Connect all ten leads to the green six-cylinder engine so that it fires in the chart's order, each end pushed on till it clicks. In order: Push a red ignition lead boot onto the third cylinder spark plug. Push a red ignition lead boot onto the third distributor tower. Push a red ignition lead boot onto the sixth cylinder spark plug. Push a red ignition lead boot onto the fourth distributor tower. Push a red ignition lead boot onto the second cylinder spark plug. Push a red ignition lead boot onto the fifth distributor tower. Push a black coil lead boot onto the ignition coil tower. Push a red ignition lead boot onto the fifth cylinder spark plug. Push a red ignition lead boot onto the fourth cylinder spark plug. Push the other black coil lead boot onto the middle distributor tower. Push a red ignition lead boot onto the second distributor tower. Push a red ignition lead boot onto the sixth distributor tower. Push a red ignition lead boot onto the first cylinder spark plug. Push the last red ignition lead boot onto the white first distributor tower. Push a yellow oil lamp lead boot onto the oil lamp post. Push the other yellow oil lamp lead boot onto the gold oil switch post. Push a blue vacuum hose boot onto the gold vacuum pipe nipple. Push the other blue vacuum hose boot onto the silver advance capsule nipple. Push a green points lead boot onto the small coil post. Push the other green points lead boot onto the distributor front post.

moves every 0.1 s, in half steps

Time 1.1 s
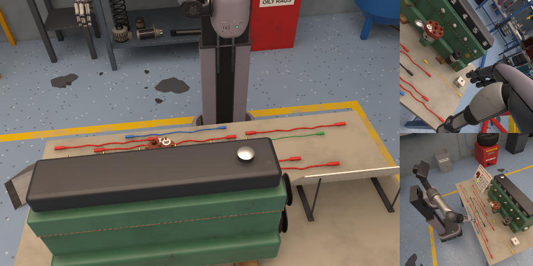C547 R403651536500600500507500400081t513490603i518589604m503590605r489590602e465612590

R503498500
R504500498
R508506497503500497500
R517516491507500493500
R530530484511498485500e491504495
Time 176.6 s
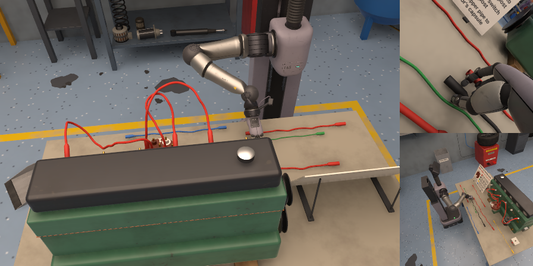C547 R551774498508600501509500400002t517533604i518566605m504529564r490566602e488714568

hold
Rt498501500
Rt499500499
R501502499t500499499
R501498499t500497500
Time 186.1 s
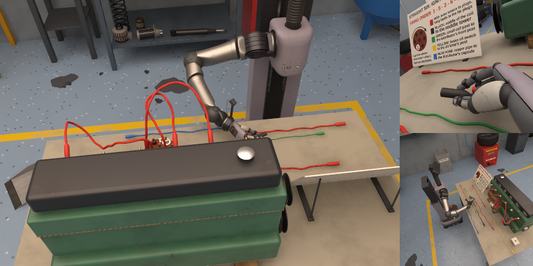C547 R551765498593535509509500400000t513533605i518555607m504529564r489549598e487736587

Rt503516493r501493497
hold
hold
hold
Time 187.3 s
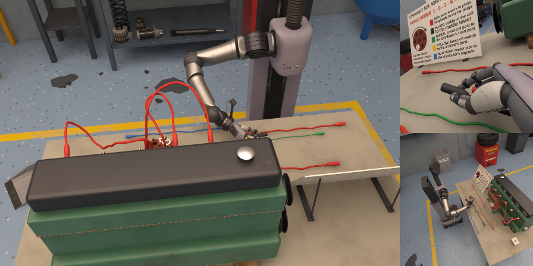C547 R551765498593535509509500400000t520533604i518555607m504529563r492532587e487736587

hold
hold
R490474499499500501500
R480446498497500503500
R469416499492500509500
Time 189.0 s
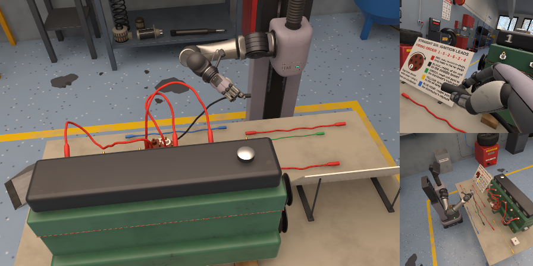C547 R529709496570570489520466408000t521534604i518555607m504529564r492532587e485726585

R485462513470496535500
R489480512479496526500
hold
hold
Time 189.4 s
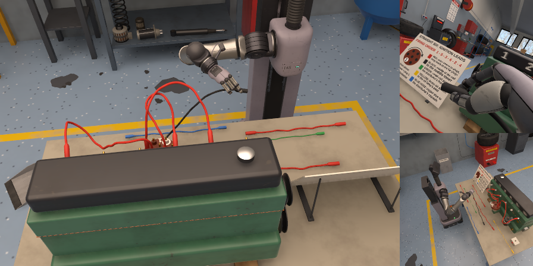C547 R527705498559578480527458413000t521534604i518555607m504529564r492532586e485725585

hold
hold
hold
hold
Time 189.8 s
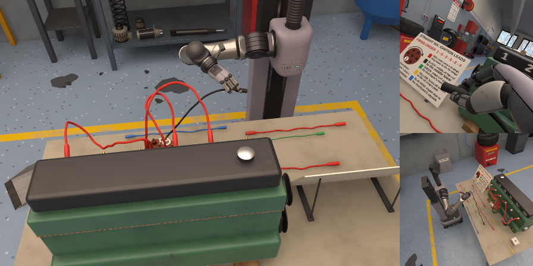C547 R527705498558579480528458414000t521534604i518556607m504529564r492532586e485725585

hold
B502495500
B504486500
B508474500
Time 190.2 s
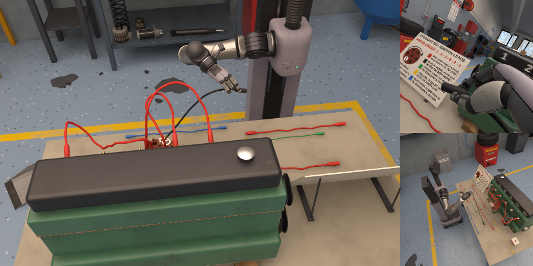C547 R525704497558579480528458414000t521534604i518556607m504529564r492532586e483725584

B511464500
B514454500
B515447500
B517440500
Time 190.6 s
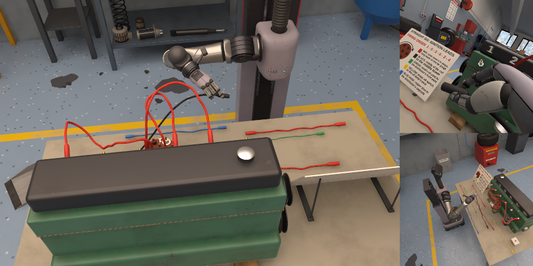C547 R508705490558579480528458414000t521534604i518556607m504529564r492532586e466725577

B519436499
B520433499
B520432500
B520432500
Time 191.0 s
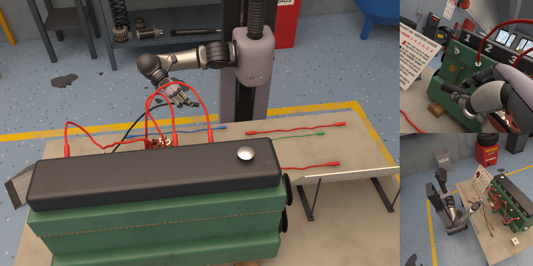C547 R481705480559579480528458414000t521534604i518556607m504529564r492532586e440725567

B520435500
B518440500
B516446500
B514453500
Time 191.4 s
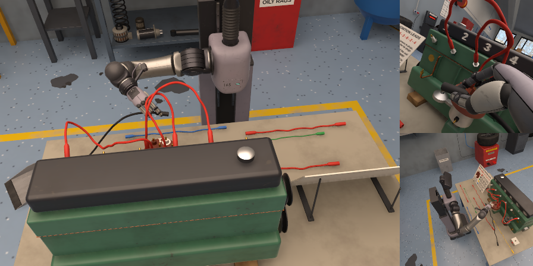C547 R456705470559579480528458414000t521534604i518556607m504529564r492532586e415725557

B512462500
B508472500
B505482500
hold
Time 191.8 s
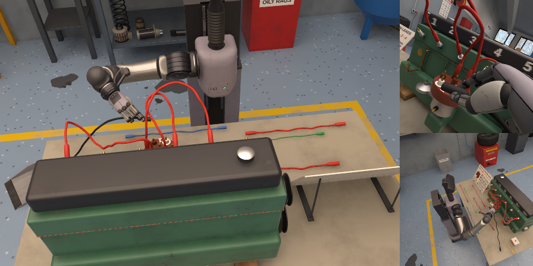C547 R444705466559579480528458414000t521534604i518556607m504529564r492532586e403725553

hold
hold
hold
hold
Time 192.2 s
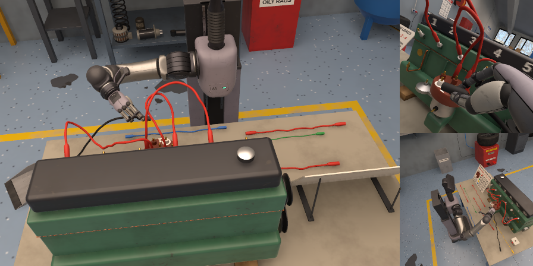C547 R444705466558579480528458414000t521534604i518556607m504529564r492532586e403725553

hold
R497492506491498513500
R495488512481496526500
R491484516473492538500
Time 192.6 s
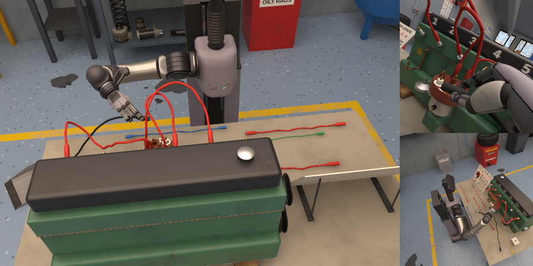C547 R443704466555581478530456415000t521534604i518556607m504529564r492532586e403725553

R488482519471492541500
R488482519471492544500
R485482519471492544500
R485482519472492545500
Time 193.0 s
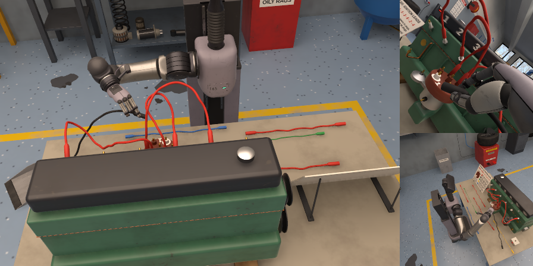C547 R441702468537587467544452424000t521534604i518556607m504529564r492532586e403725553

R487482518472492545500
R488482519474492547500
R488484519474490547500
R488484519475490548500
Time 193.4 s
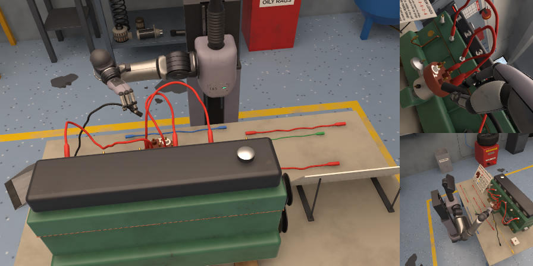C547 R438700471517588456559455433000t521534603i518556607m504529564r492532586e403725553

R487484518475490548500
R487484518478492548500
R487486518478492548500
R487486518480494549500
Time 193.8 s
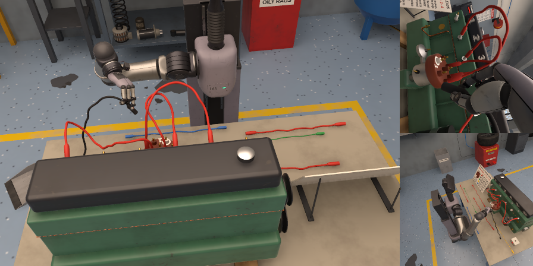C547 R435697473498584445573464442000t521534603i518556607m504529564r492532586e402725553

R487486518480494549500
R488486519480494549500
R488486519481494550500
R487486518481494550500
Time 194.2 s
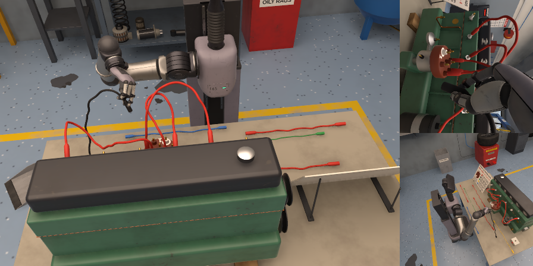C547 R432695476479574436582478447000t521535603i518556607m504529564r492532586e403725553

R485486516484494550500
R485488516485496552500
R487488518485496552500e499500510
R488488516485498552500
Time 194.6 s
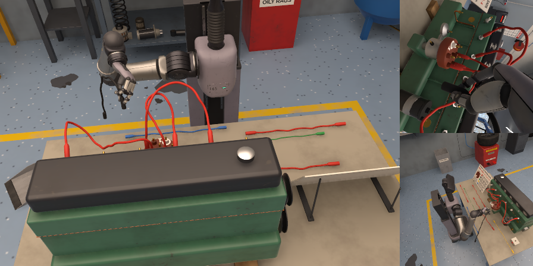C547 R429693478462560430587497451000t521535603i518557607m504529563r492531586e403725554

R488488513485498552500
R488488510485498552500
R489488509488498552500
R488490508490500550500
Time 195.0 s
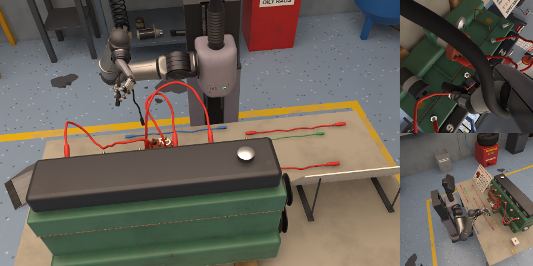C547 R426691480450545426586515451000t521535603i518557607m504529563r492531585e403726555

R489490506492500544500
R487494505497500530500
R486498503506498511500
R483504501517498491500
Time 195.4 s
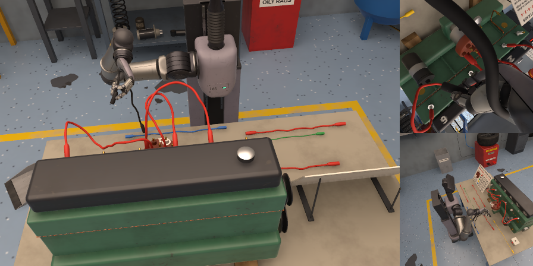C547 R424689481442530424581532451000t521535603i518557607m504529563r492530585e403726555

R481508497524498473500
R481512497528500463500
R480514495529500459500
R480514495531500458500
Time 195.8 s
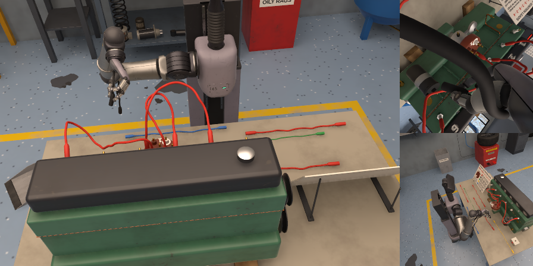C547 R421692480449549429586525455000t521535603i518557607m504529563r492530585e402724554

R480514495531500458500
R481514491532500459500
R481514482529502462500
R483514463524502471500
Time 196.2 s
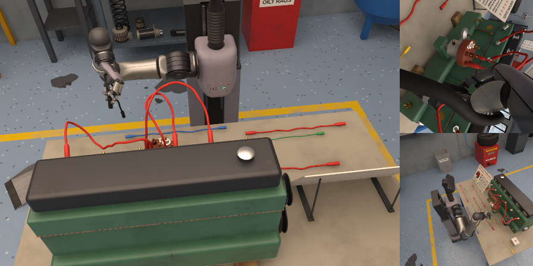C547 R418695479463570439590512458000t521536603i518557608m504529563r492530585e402721552

R485514443517502478500
R486514420
R487512404
R489512393
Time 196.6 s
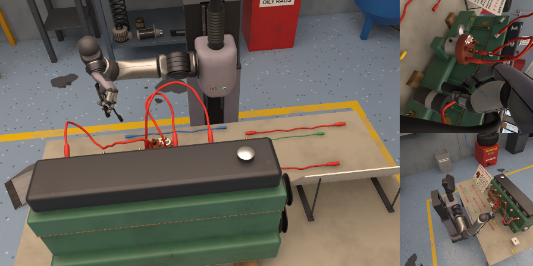C547 R415697469470577445591506458000t521536603i518557608m504529563r492530585e403716548

R491512389
R489512387
R489512387
R489512387
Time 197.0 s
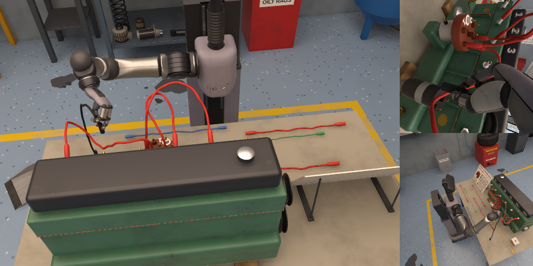C547 R413699452470578445591506459000t521536603i518557608m504529563r492530585e405708540

R489512387
R489512387
R489510393
R493506421
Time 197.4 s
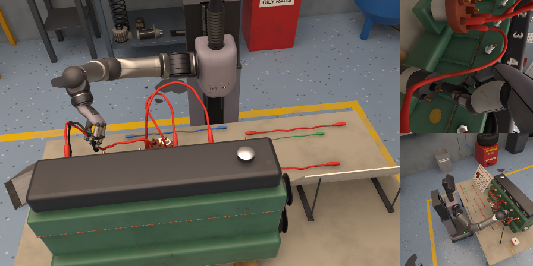C547 R411702435470578445591506458000t521536603i518557608m504529563r492530585e410701530

R498502455
hold
hold
hold
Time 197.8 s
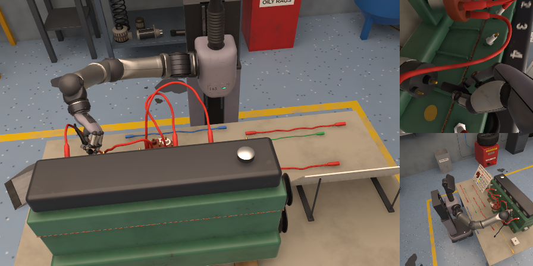C547 R410702429470577445591506458000t521536603i518557608m504529563r492530585e413698525

hold
hold
hold
hold
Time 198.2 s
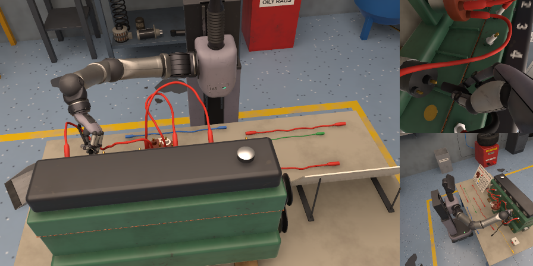C547 R410702429469577445591506458000t521536603i518557608m504529563r492530585e413698525

hold
R502506504493500496500
R502516507485500492500
R502520507
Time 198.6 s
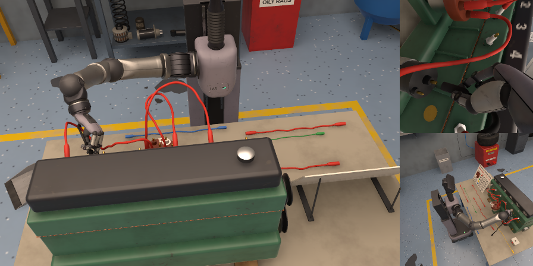C547 R411703429470576442591504458000t521536603i518557608m504529563r492530584e411700527

R500520506
R501516501497498497500
R503516500
R503516500
